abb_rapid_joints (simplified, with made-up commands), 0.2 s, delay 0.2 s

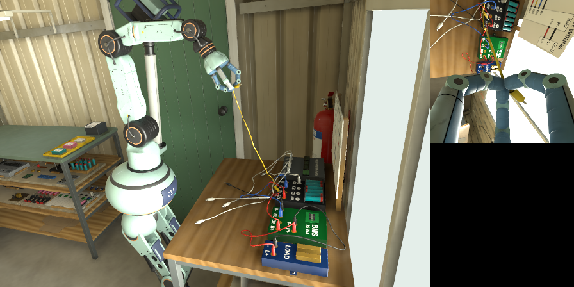R joints 1 -18 104 -2 55 15, 424 -17 479, 53 -4 -85, 81 -26 52, 0, tips 0 -4 134, 9 6 133, -6 4 134. Torso joints 299. Base. Camera 714 -1019 711, -33 86 -39, 94 32 -9
MoveAbsJ [1.3,-17.7,104.3,-2.0,55.5,15.4], v10, fine, tool0;
g_MoveTo 0.0;
Set_thumb [0.0,-4.1,133.9];
Set_index [9.1,6.3,132.6];
Set_middle [-6.0,4.1,134.5];
Set_torso [299.0];
Set_base [0.0,0.0,0.0];

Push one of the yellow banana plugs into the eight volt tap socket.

MoveAbsJ [-5.7,-14.8,94.4,-2.8,60.5,0.8], v200, fine, tool0;
Set_thumb [0.0,7.9,124.9];
Set_index [-3.9,-1.6,122.6];
Set_middle [10.0,-5.9,120.5];
Set_base [0.2,0.0,0.0];
